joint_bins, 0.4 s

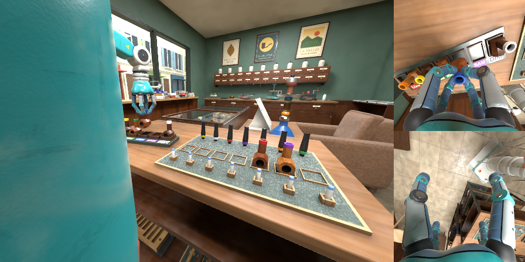R joints 89 83 -52 121 118 -105 -26, 341 -299 1128, 0 1 -100, 0 100 1, 126, tips 0 -73 123, 72 0 123, 0 72 123, -72 0 123. L joints 65 127 -88 97 -65 71 -44, 232 675 980, 0 -1 -100, 91 -41 1, 14, tips 0 14 123, 14 0 123, 0 -13 123, -13 0 123. Torso joints 425. Base. Head 58 16. Camera 126 80 1064, 50 82 -28, 85 -53 0

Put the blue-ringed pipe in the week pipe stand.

128 128 128 128 128 128 128 255 128 128 128 128 128 128 128 128 128 128 128 128 138 126 117 127 124 126 129 1 128 128 128 128 128 128 128 128 128 128 128 128 129 128 128 128 128 128
